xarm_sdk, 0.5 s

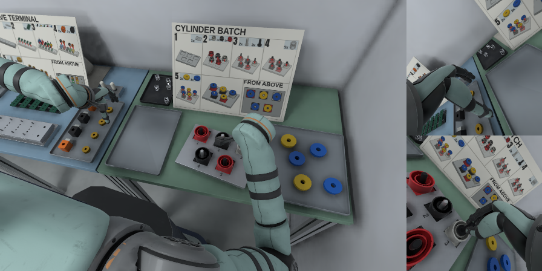R 443 -262 81, 0 0 -100, 99 10 0, 3, tips 12 32 104, 21 47 105, 5 48 105. L 403 180 131, 0 -1 -100, -96 -27 0, 76, tips 13 6 104, 17 -83 105, 3 -83 105. Base. Camera 74 -296 661, 50 24 -83, 32 -94 -8
right.set_servo_cartesian([443.4, -261.7, 80.5, -179.8, 0.0, 96.0])
right.set_gripper_position(30)
right.move_thumb(12.4, 31.7, 104.3)
right.move_index(21.0, 46.6, 105.5)
right.move_middle(5.1, 47.7, 105.0)
left.set_servo_cartesian([403.2, 180.0, 130.7, -180.0, -0.4, -74.2])
left.set_gripper_position(802)
left.move_thumb(12.7, 5.5, 104.2)
left.move_index(17.4, -83.2, 105.3)
left.move_middle(3.4, -83.1, 104.9)
base.move(0.0, 0.0, 0.0)

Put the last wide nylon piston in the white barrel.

right.set_servo_cartesian([443.4, -261.0, 68.1, -179.8, 0.0, 96.0])
right.set_gripper_position(0)
right.move_thumb(14.1, 42.3, 100.9)
right.move_index(19.3, 40.6, 103.8)
right.move_middle(4.7, 42.8, 102.9)
left.set_gripper_position(800)
left.move_thumb(12.8, 5.4, 104.2)
left.move_index(17.3, -83.1, 105.4)
left.move_middle(3.4, -82.6, 104.9)
base.move(0.1, 0.0, 0.0)
